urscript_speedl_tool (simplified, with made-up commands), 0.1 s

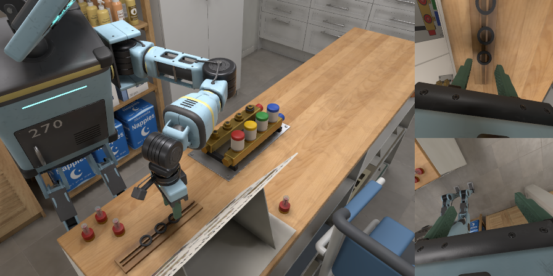R -647 419 370, 0 100 0, -80 0 -59, 110. L -115 697 531, 0 100 0, -55 0 84, 43. Base. Camera 763, -2 65 76, 100 3 0

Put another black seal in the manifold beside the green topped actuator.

right: speedl(in_tool([0.000, 0.000, 0.000, 0.00, 0.00, 0.00]), a=5)
right: rq_move(0)
left: speedl(in_tool([-0.001, -0.009, 0.066, 0.00, 0.00, 0.00]), a=5)
left: rq_move(155)
set_base([0.000, 0.000, 0.00])
